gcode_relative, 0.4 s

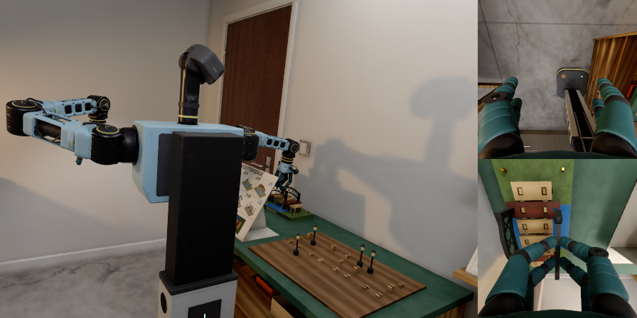R 364 -670 142, 13 2 -99, -4 100 1, 1, tips 19 -7 131, 19 10 130, -19 9 131, -19 -8 131. L 449 208 280, 0 0 -100, 0 -100 0, 112, tips 19 66 131, 19 -66 131, -19 -66 131, -19 66 131. Base. Camera -912 398 567, 84 -52 -18, -51 -85 9

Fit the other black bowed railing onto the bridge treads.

T1 G91 G1 X-0.9 Y-2.2 Z-5.6 A-0.6 B0.0 C1.5 S0.0
